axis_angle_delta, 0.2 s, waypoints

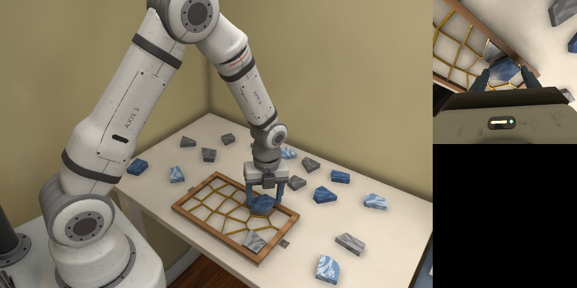R 507 -61 55, 0 0 -100, 82 -57 0, 71. Camera -22 -525 729, 51 64 -57, 77 -64 -3

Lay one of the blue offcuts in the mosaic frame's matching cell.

position: 0.0 -0.1 -0.7; gripper: 6.2
